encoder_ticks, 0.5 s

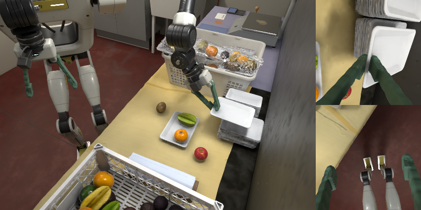R joints 160 -2 -114 94 -61 37 -173, 512 13 1077, 0 0 -100, 0 -100 0, 124. L joints -25 130 22 108 -48 -30 93, 613 591 909, 45 44 -77, 55 54 63, 1. Torso joints 404. Camera 1147 177 1533, -69 22 -69, 30 95 0
3868,2022,753,3118,1349,2471,85,124,1765,3525,2303,3277,1498,1705,3108,1,404

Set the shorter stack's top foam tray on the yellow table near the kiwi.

3868,2022,753,3118,1349,2470,85,124,1773,3539,2304,3312,1467,1664,3154,0,404
